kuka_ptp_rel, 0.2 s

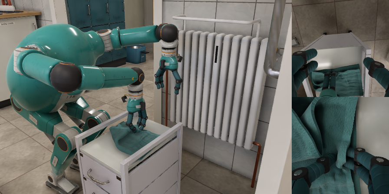R joints 130 51 -91 106 90 -77 3, 520 -45 523, 0 -1 -100, 17 98 -1, 10, tips 0 -15 145, 12 13 147, -12 13 147. L joints 133 58 -71 92 -83 98 47, 594 104 671, 0 0 -100, 95 -30 0, 79, tips 0 49 145, 12 -47 147, -12 -47 147. Torso joints 123. Camera 1043 -821 1076, -48 78 -40, 86 51 -2

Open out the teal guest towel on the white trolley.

R: PTP_REL {A1 -0.09, A2 0.41, A3 0.01, A4 0.26, A5 -0.05, A6 0.02, A7 -0.15}
R: GRIP(0.5)
R: SET_thumb({thumb_x 0.0, thumb_y 3.1, thumb_z 0.0})
R: SET_index({index_x 0.0, index_y -3.0, index_z -0.1})
R: SET_middle({middle_x 0.0, middle_y -3.5, middle_z 0.0})
L: GRIP(79.5)
